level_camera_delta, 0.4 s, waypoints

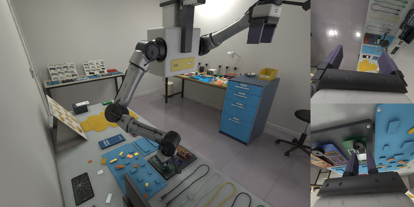R 29 593 585, -19 95 24, -79 0 -61, 23. L 379 14 583, 0 100 0, -80 0 -59, 94. Base. Camera 1449, -1 40 91, 100 2 0

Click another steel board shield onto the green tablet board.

R500505500503500501490 L500500500
